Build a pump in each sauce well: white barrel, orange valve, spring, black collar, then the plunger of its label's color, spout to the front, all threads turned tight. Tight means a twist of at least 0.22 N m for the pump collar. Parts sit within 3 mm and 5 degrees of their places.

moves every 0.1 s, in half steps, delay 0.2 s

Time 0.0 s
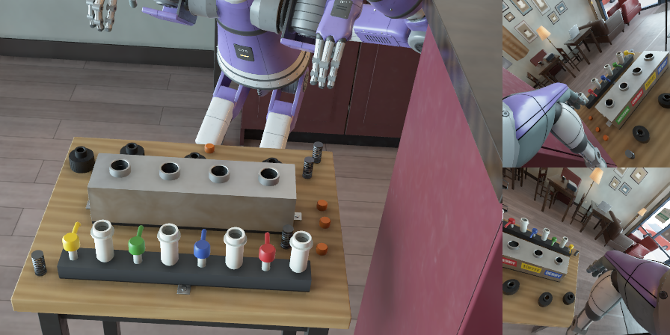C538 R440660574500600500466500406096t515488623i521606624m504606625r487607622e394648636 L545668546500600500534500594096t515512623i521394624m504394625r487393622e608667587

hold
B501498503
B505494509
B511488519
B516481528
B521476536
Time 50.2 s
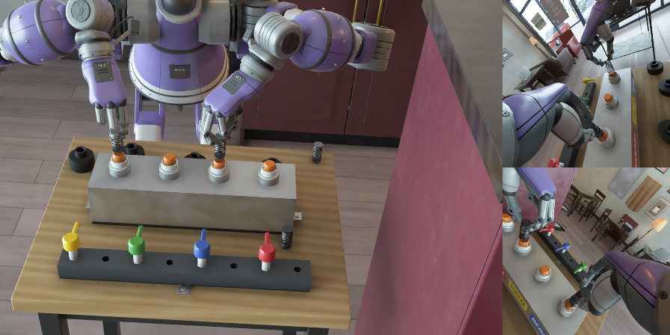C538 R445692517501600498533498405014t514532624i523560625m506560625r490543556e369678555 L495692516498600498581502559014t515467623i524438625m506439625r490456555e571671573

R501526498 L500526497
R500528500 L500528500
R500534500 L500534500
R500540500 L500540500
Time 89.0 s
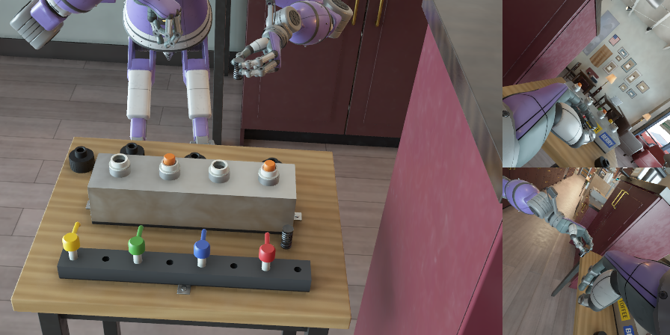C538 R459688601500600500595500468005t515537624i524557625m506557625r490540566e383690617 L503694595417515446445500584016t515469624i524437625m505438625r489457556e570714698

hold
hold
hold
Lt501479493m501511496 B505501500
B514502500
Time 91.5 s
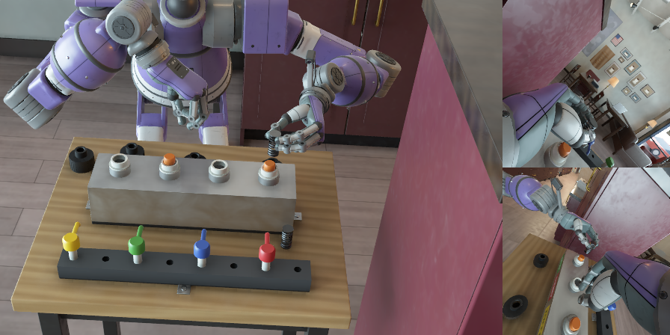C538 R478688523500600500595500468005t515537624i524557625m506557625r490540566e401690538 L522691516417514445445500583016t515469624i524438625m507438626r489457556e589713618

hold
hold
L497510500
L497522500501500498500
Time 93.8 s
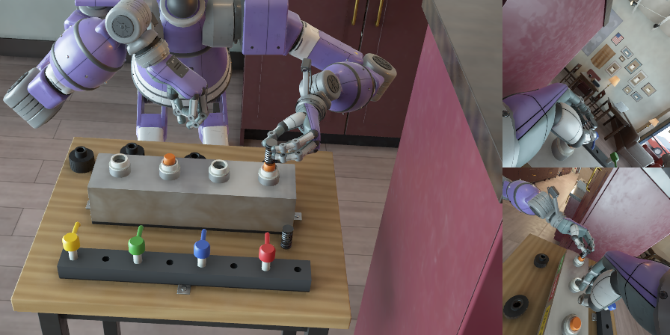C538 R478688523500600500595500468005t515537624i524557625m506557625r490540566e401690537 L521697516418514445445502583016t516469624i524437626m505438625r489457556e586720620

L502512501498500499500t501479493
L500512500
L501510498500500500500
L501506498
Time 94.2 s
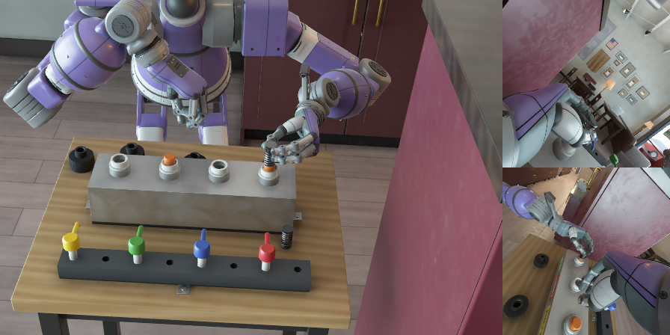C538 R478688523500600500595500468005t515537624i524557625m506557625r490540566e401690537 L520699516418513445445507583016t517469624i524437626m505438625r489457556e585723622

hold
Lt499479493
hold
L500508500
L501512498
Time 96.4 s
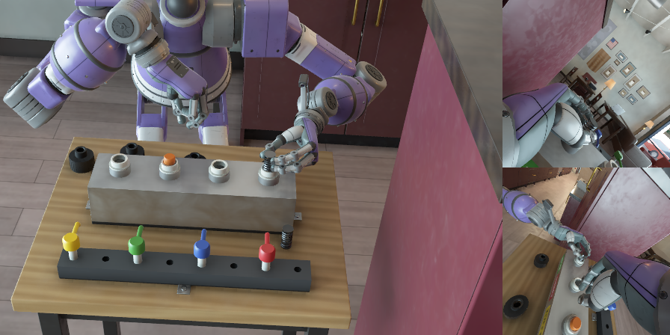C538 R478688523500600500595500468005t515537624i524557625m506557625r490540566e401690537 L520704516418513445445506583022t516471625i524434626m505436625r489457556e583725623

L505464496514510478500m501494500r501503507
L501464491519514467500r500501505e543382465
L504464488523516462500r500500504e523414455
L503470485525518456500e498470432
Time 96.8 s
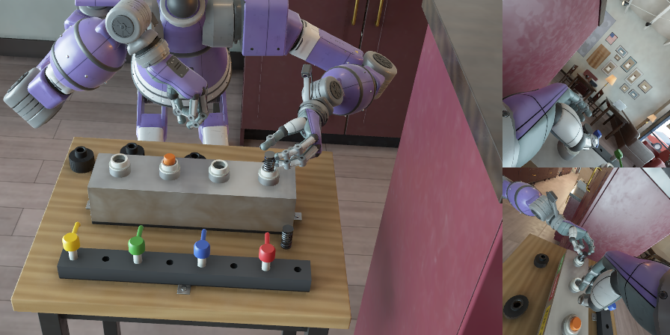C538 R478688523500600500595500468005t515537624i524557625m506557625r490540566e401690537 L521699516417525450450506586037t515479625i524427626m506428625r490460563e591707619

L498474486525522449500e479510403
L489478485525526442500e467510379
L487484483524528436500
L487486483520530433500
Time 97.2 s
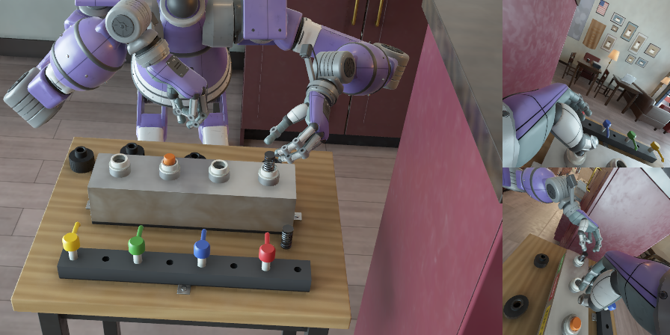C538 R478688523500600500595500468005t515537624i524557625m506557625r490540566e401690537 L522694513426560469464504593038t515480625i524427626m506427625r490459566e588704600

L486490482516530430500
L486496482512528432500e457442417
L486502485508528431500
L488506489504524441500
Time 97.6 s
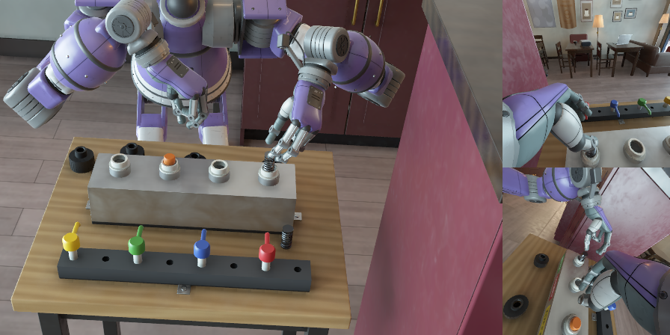C538 R478688523500600500595500468005t515537624i524557625m506557625r490540566e401689537 L520694510460591493487502599038t515480625i524427626m506427625r490459566e579695577

L491512491501520451500
L495510494500512470500
hold
hold
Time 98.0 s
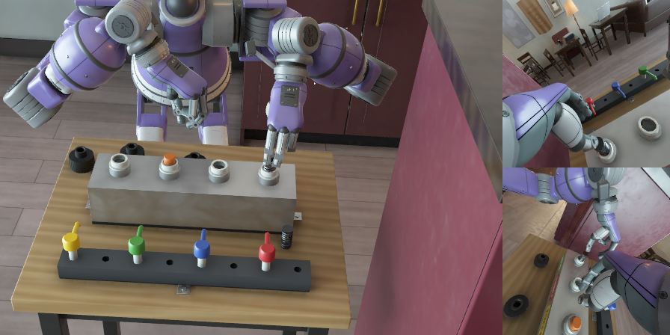C538 R478688523500600500595500468005t515537624i524557625m506557625r490540566e401689538 L519696508498600500504500600038t515480625i524427626m506427625r490459566e573688569

L500510500
L500522500
L500528500
L499530502
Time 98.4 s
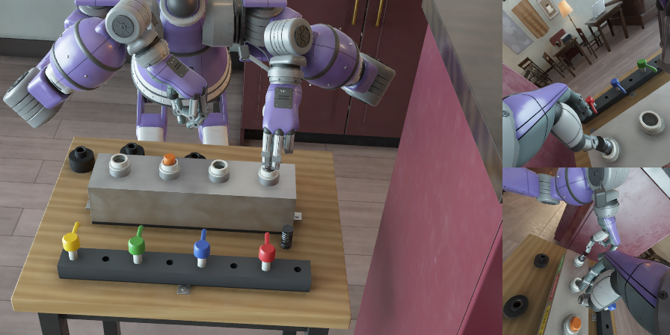C538 R478688523500600500595500468005t515537624i524557625m506557625r490540566e401689538 L519697508500600500505500600038t515480625i524427626m506427625r490459566e573690569

L500534500
L500536500
L500536500
L500534500t500499500
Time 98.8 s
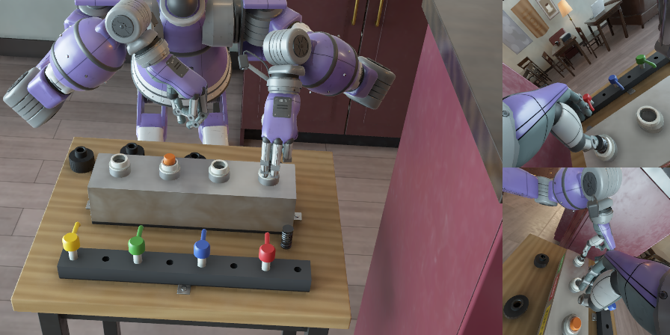C538 R478688523500600500595500468005t515537624i524557625m506557625r490540566e401689538 L519703508500600500505500600038t515480625i524427626m506427625r490459566e574693571

L500528500t500499499
L500520500
L500512500
hold
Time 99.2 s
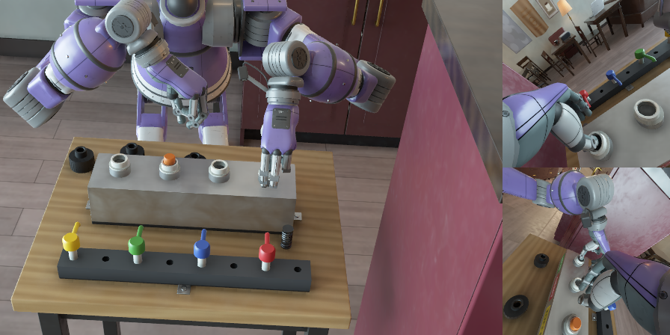C538 R478688523500600500595500468005t515537624i524557625m506557625r490540566e401689538 L519708508500600500505500600037t515479624i524427626m506427625r490459566e575695572

hold
R518492489t500497500i500503500m500503500 L500484500
R539484477500498500500t500492500i500508500m500509500 L503462502
R567486462500494500500t500487500i500514500m500514500 L521440513
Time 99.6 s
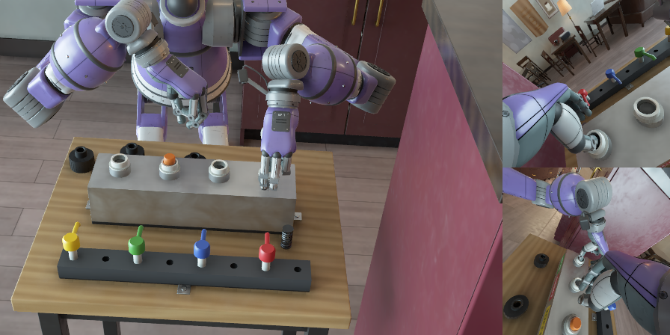C538 R478688523500600500595500468005t515536624i524557625m506557625r490540566e402689537 L519709508500600500505500600037t515479624i524427626m506427625r490459566e574695572

R586496454500492500500t500487500i500513500m500513500 L541436525t500500501
R594506450500492500500e569466493 L561450539
R596512446498492499500e573462499 L575468550e550482561
R592518446498492499500 L580484553e554488579
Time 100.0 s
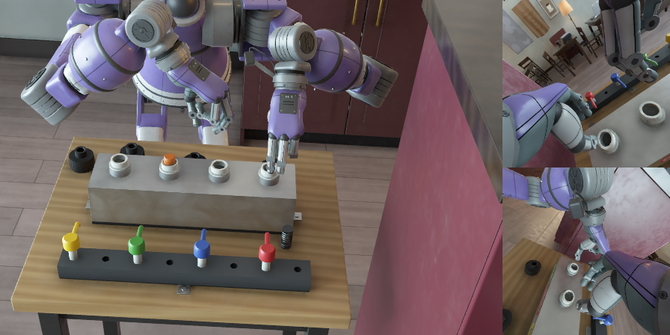C538 R493686514500600501596501472033t515523624i524571625m506571625r490540566e417683535 L525697512500600500505500600037t515479624i524427626m506427625r490459566e578690575

R591530447498492499500 L576494548
R589546449498490499500e582490513 L561504539
R581560453498490499500e573486516 L540512527
R569574459498492499500e563488516 L521510513
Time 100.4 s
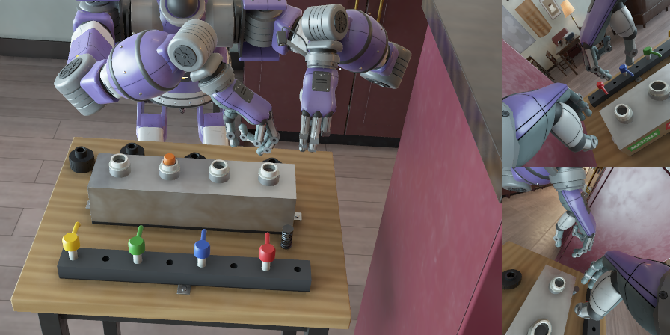C538 R513690503500600501598501478037t515521624i524573625m506573625r490540566e435678537 L541694523500600499505501600037t515479625i524427626m506427625r490459566e588688592

R554584467498492499500e551498515
R540594475498492499500e538512513 L500500500
R529596481498494499500e526522509
R515584489498496499500e510524503
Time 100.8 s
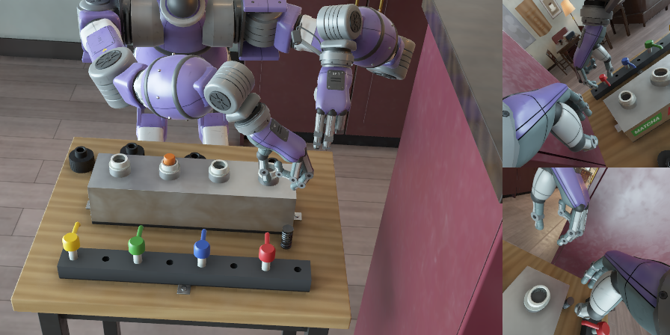C538 R526707496499600501599501485037t515521624i524573625m506573625r490540566e447677540 L545696525500600500505500600037t515479625i524427626m506427625r490459566e589688595

R506564495e501518498
R501532498
hold
R500500500
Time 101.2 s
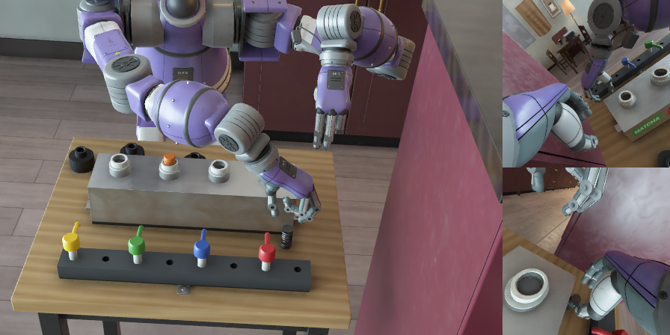C538 R529722494500600500599500488037t515521624i524573625m506573625r490540566e449681540 L545695525500600500505500600037t515479625i524427626m506427625r490459566e589688595

hold
R500502500
R501512498
R502524497t500504500i500497500m500498500
R502532497t500509500i500492500m500492500
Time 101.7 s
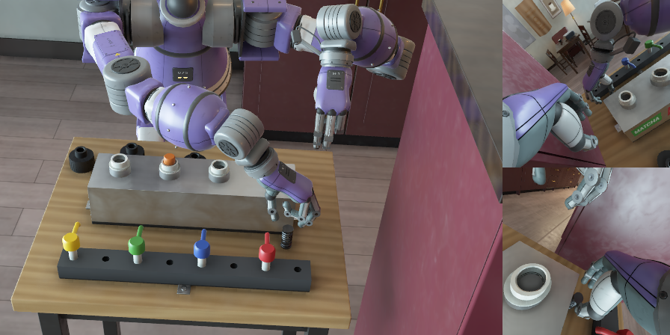C538 R529724494500600500599500488037t515521624i524573625m506573625r490540566e449682540 L545696525500600500505500600037t515479625i524427626m506427625r490459566e589688595

R501530498t500513500i500488500m500489500
R500522500t500512500i500488500m500489500
R499512502t500501500i500499500m501500500
R500506500t501507498i499498499m500499499r500500498
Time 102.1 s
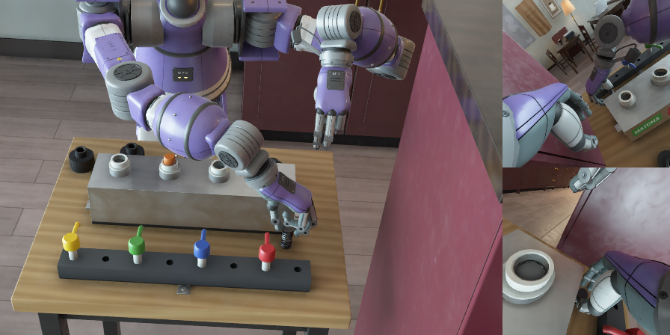C538 R530730493500600500599500488017t515531625i524563626m506563625r490540566e449685540 L545696525500600500505500600037t515479625i524427626m506427625r490459566e589688595

R500504500t502515494i499495497m500496497r500500497
Rt503520492i499491496m499491496
Rt502517494r500500497
Rt502517494i498489497m500490497r500500497
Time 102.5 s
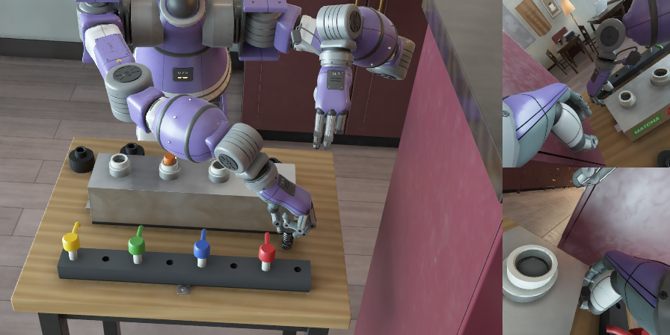C538 R530730494500600500599500488014t515534623i524563625m506564624r490540564e449685540 L545696525500600500505500600037t515479625i524427626m506427625r490459566e589688595

R500496500
R500474500r500500497
R497448500
R493420502500504500500
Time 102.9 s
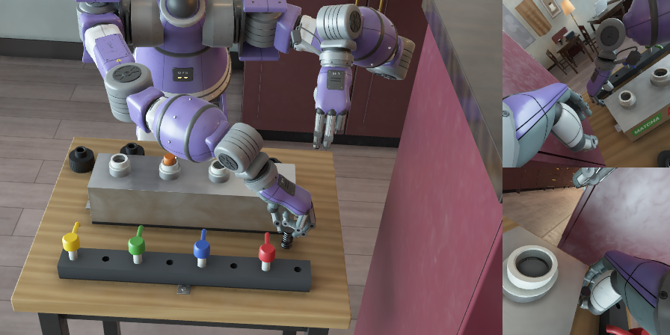C538 R530729494500600500599500488013t515534623i524562625m506563625r490540561e449684540 L545696525500600500505500600037t515479625i524427626m506427625r490459566e589688595

R489402505500506500500t501518494m499490496r500501497
R480396507498506499500e470432498
R468398514500506497500e454430496 Le502498504
R449406519501508498500i498491497r500501499e431442492
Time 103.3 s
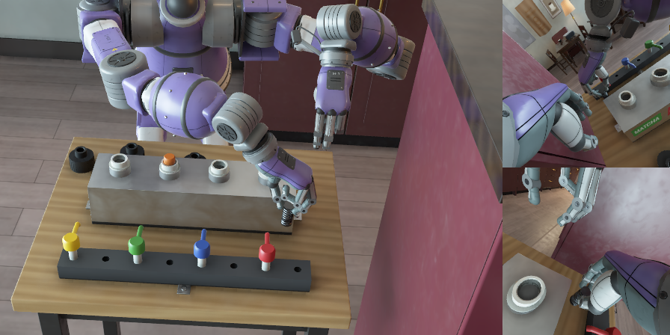C538 R527710494500600500599500484013t515534624i524561625m506563625r490541557e446674540 L545696525500600500505500600037t515479625i524427626m506427625r490459566e589688595

R434420526503508500500e417462491
R418440531500508500500e397470492
R408464537500508500500
R400482539501510498500
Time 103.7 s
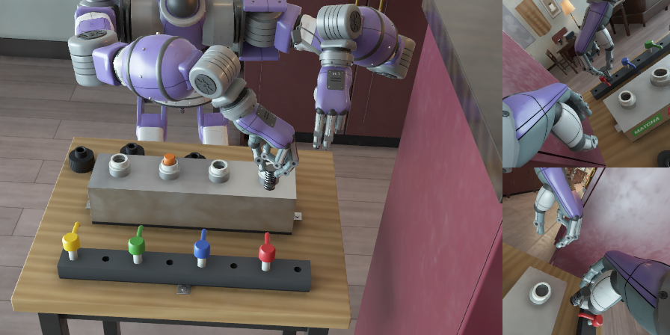C538 R514693499501600499598499479013t515534624i523561625m506563625r490542556e428664538 L545696525500600500505500600037t515479625i524427626m506427625r490459566e589688596

R396494541501508498500
R397502539501508498500e386500521
R396502541503508500500
R399500540502506501500
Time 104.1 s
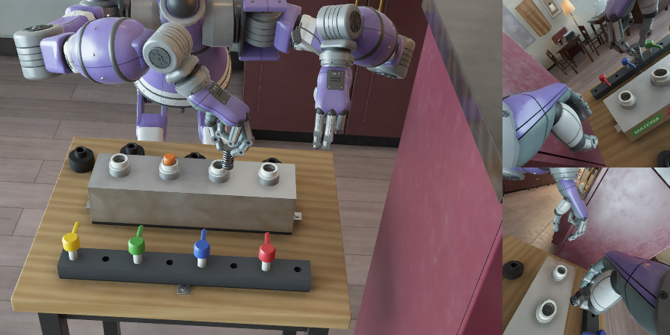C538 R493690508503600499596497472013t515534624i523561625m506563625r490542556e402663540 L545696525500600500505500600037t515479625i524427626m506427625r490459566e589688596

R403502538500504500500
R420508531500504500500
R442512522
R470510510
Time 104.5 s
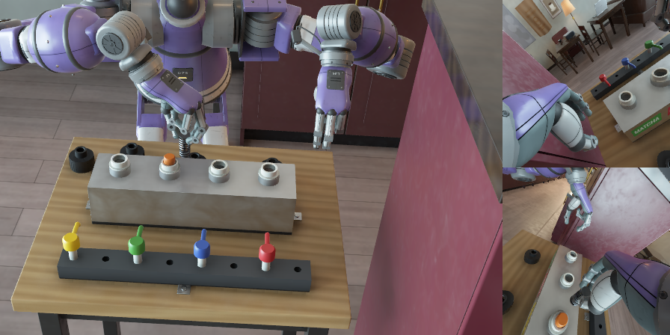C538 R473691515503600498595496468013t515534624i523561625m506563625r490542556e382666547 L545695525500600500505500600037t515479625i524427626m506427625r490459566e589688595

hold
hold
hold
R500512500501500498500
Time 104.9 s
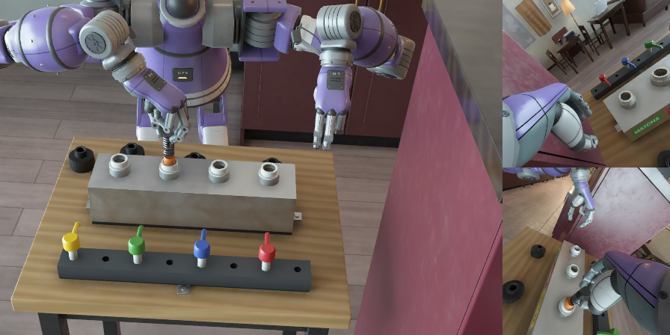C538 R469692517503600499595497468013t515534624i523561625m506563625r490542556e379667549 L545696525500600500505500600037t515479625i524427626m506427625r490459566e589688595

R500522500
R500528500e493508502
R502528501e492504504
R500534500
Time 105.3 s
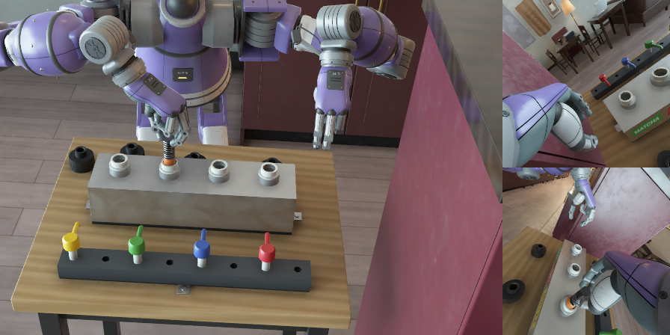C538 R469695517503600499595496468013t515534624i523561625m505563625r490542556e378669549 L545696525500600500505500600037t515479625i524427626m506427625r490459566e589688595

R500538500t500518494r500501499
R500542500
R500540500
R500526500
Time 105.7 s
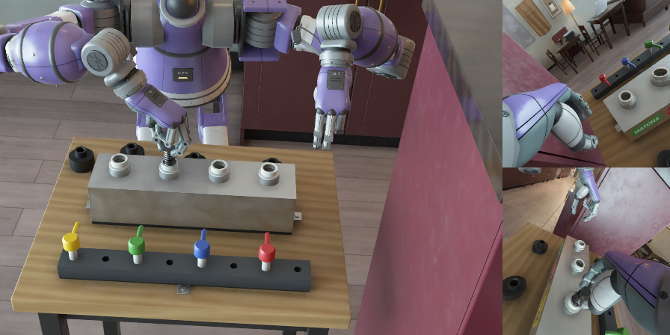C538 R469703517503600499595497468013t514534624i523561625m505563625r490543555e377671549 L545696525500600500505500600037t515479625i524427626m506427625r490459566e589688595

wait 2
R500502500
Rt501514496i499493498m500493497
R500500500t500505499i500498499m500497499
Rt500499500i500501500m500501500
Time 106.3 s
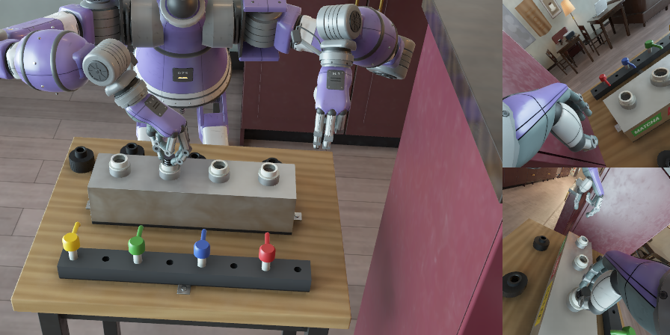C538 R469706517503600499595497468013t514534624i523561625m505563625r490543555e376673549 L545696525500600500505500600037t515479625i524427626m506427625r490459566e589688595

Rt500499500i500502500m500501500
R500498500t500498500i500502500m500502500
R500486500t500498500i500502500m500502500
R503474500t500494500i500505500m500506500r500499502
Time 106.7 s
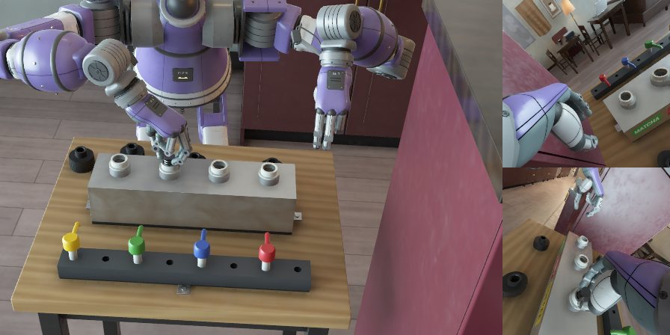C538 R469706517503600499595497468018t514531624i524563625m505565625r490543555e376673549 L545696525500600500505500600037t515479625i524427626m506427625r490459566e589688595

R514476495t501491500i500509500m500508500r500499505
R525486489500500503500t501492500m501506500r500498508
R532496484501500506500r500498507
R532504486501500506500r500499505
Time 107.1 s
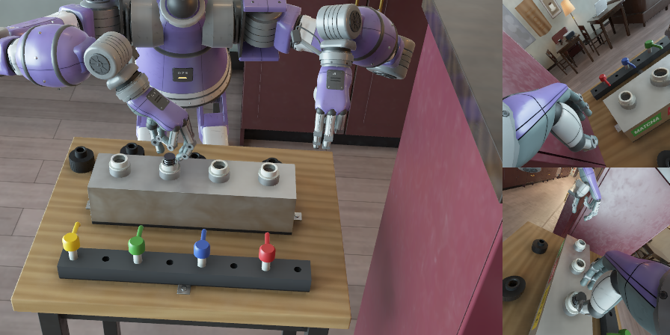C538 R472701516503600499595497468034t514523624i524571625m506572625r490542560e380671548 L545696525500600500505500600037t515479625i524427626m506427625r490459566e589688595

R521514491t501499500
R507524498r500500502
R500532500e494510501
R500534500t500499500e494508501
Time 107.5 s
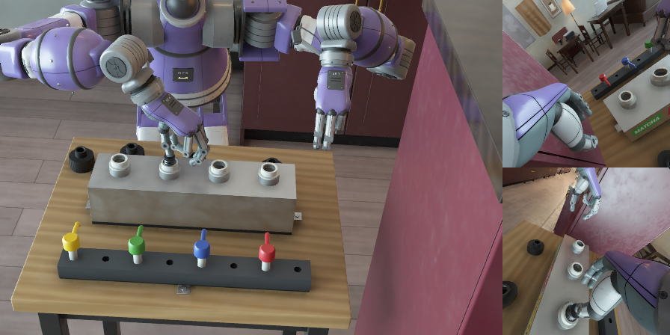C538 R476704514500600500595500468036t515521624i524573625m506573625r490541565e385671545 L545696525500600500505500600037t515479625i524427626m506427625r490459566e589688595

R500526500
R500518500
R498510499
hold
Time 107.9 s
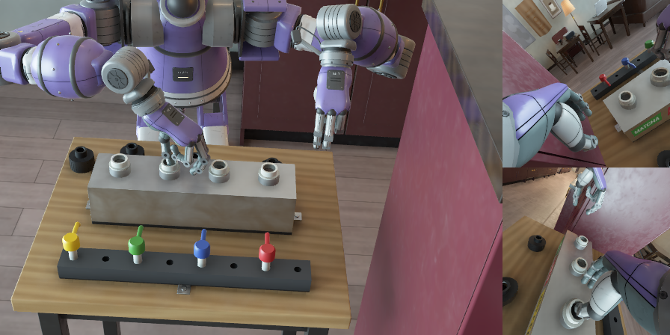C538 R477709514500600500595500468037t515521624i524573625m506573625r490540566e384672545 L545696525500600500505500600037t515479625i524427626m506427625r490459566e589688596

hold
Rt500499501
R500500500t500495501i500504500m500504500 L499498502500502500500t500502500i500499500m500498500
R498482503t500488500i500509500m500509500 L489490512500510500500t500508500i500493500m500493500
R492462511500496500500t500481499i500514500m500514500 L476484527500520500500t500513500i500488500m500487500
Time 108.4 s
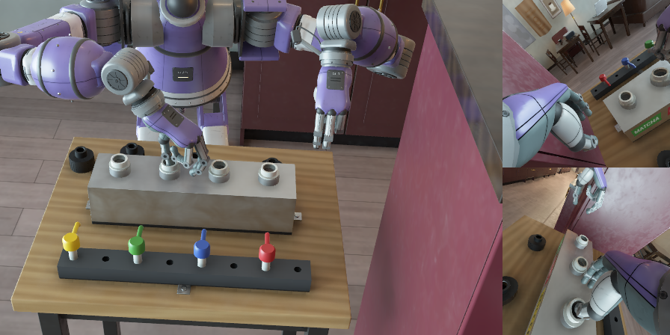C538 R476709514500600500595500468037t515521624i524573625m506573625r490540566e384672545 L545696525500600500505500600037t515479625i524427626m506427625r490459566e589688596

R471462540500482500500t500485499i500513500m500513500 L456492547500534500500t500515500i500485500m500486500
R448478568500470500500t500493500 L441506564500548500500m500490500
R436494584500460500500e436512540 L435528569502560501500
R434502588500454500500 L441546564502566501500
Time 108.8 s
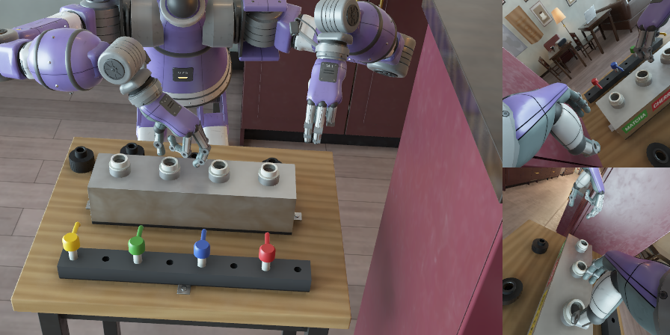C538 R472703519500600500597500476069t515503624i524588625m506588625r490540566e379672548 L538694532500600500523500597065t515493625i524413626m507413626r490459566e590688598

R435512589503448500500t500501500 L452568552502570501500
R438520586503448500500 L463582537502566501500
R437532583502446501500 L474594526502562501500
R438544581502448501500e455528544 L484594518502554501500
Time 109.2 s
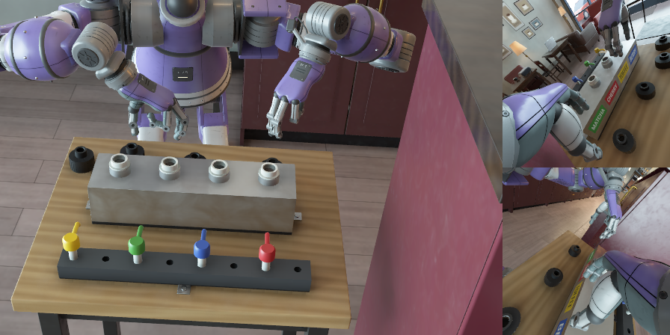C538 R459704537501600500600499509071t515503624i524589625m506589625r490540566e366677557 L526705544500600500565500576071t515496625i524410626m507411626r490459566e593690607

R449562569502452501500e465528538 L493576510499538502500
R460578555502458501500e472532532 L498558503499524502500
R476572532502470501500 L500530500500510500500
R489558515502480501500
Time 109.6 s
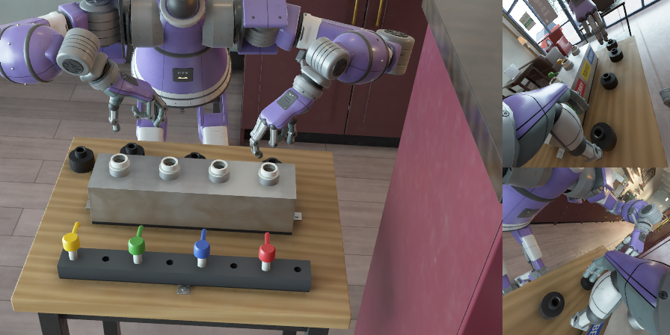C538 R447715553500600499590500544071t515504624i524589625m506589625r490540566e359683565 L523722548500600500587500549071t515496625i524410626m507411626r490459566e593694611

R496534505
hold
hold
hold
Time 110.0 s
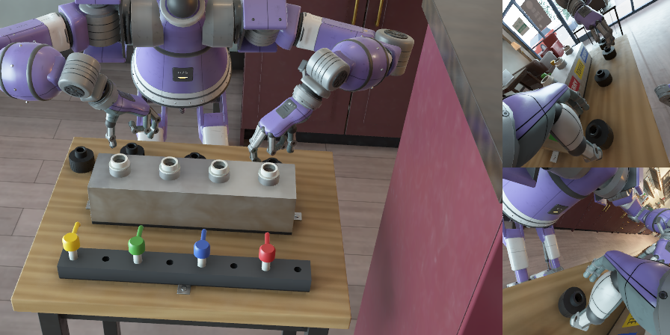C538 R444725556500600500584500554071t515504624i524589625m506589625r490540566e358687566 L523725548500600500588500547071t515496625i524410626m507411626r490459566e593694611

R500518500 L498518499500502500500
R502536501t500503500i500496500m500497500 L497536498t500499500m500503500
R502544501t500509500i500490500m500492500 L498544499t500493500i500506500m500508500
R501540498t500513500i500487500m500488500 L500540500t500490500i500509500m500512500
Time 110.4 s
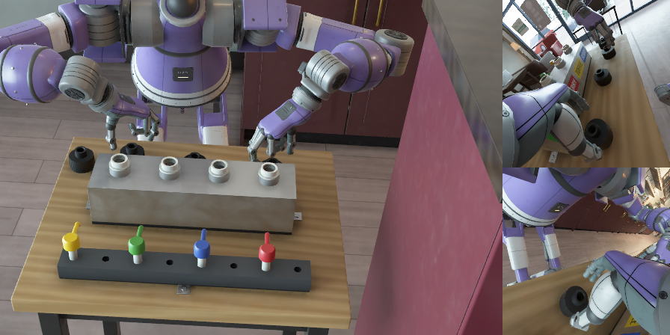C538 R444729556500600500584500554070t515504624i524589625m506589625r490540566e358688566 L523729547500600500589500546071t515496625i524410626m507411626r490459566e593695611

R500530500t500512500i500494500m500489500 L500530500t500490500i500509500m500511500
R500518500t500504500i500495500m500495500 L500518500t500491500i500510500m500505500
Rt501504500 L500508500t500498499i499500499m500502499
Rt501518497i499489499m500492498r500500498 Lt501485498i499505499m500508498r500500498
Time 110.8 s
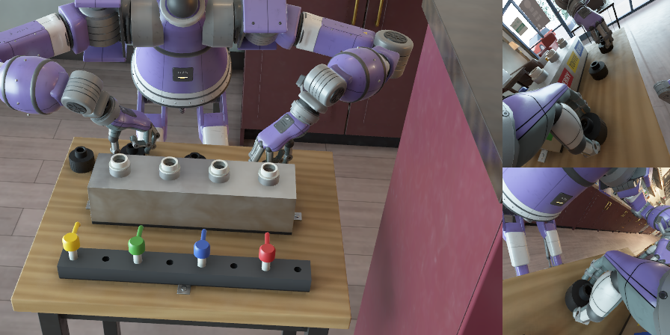C538 R445735556500600500584500554049t515514624i524579625m506578625r490540566e358691566 L523735547500600500589500546050t515487625i524420626m506422626r490459566e593696612

Rt503532492i498484497m499486496r500500497 Lt502472494i498510498m499515496r500500497
Rt503535490i498482496m499484495 Lt503466491i499515497m499518494
Rt503533491i498481496m499484495r500500497 Lt502469492i499514498m499517495r500500497
R500496500t502529493i498482497m500485496r500500497 L500496500500498500500t502469492i499516497m500520494r500500497
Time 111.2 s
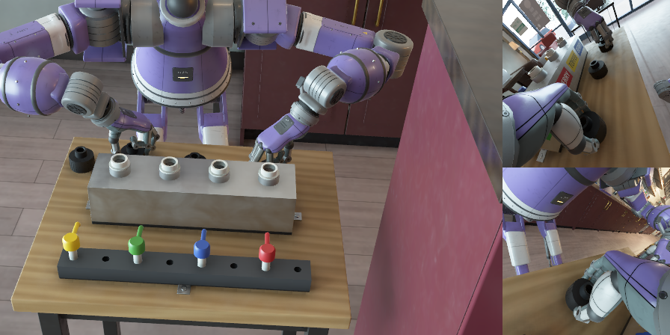C538 R444735556500600500584500554046t515516624i524578625m506577625r490540563e358691566 L523735547500600500589500546046t516484624i523422625m506423625r490459563e593696612

R500474500500504500500t502525495i499485498m500487497 L500474500500492500500t501473494i499514498m500518496
R501446498498510499500t502521496i499487498m500490498r500500497 L500446497500484500500t500476495i499512498m500515496r500500497
R506418492500520500500t501517497i499490498m500492498e493464502 L500416493500466500500t500480496i499509499m500513497
R509402484500530500500t501513498i499491499m500494499r500501497e501452498 L499398487500450500500t499484497i499507499m501511497r500499497
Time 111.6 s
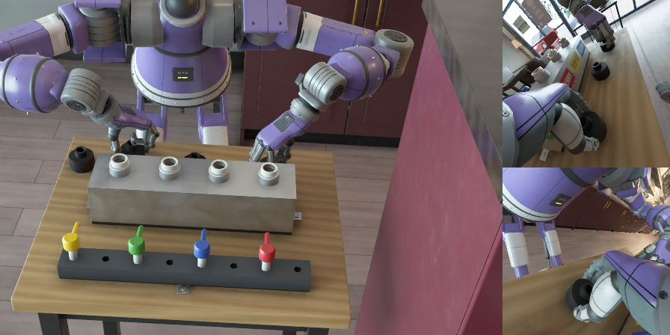C538 R445730556500600500586500551046t515516624i524577625m506577625r490540560e357689567 L523730547500600500586500552046t516484624i524423625m506424625r490459560e593695612

R517394470500538500500t501511499i499493499m500495499 L496390475500438500500t499487498i499505499m501509498
R525400459501542498500i499492499r500501498 L494394461500432500500t499489499i499504500r500499498e478492412
R537412443501546498500t501515498i499491499m500493499r500501499 L492406440500428500500t500487498r500499499
R545426429500548500500t501518497i499490499m500492498r500501499 L491422424500428500500t501484498i499506500m500510498r500499499
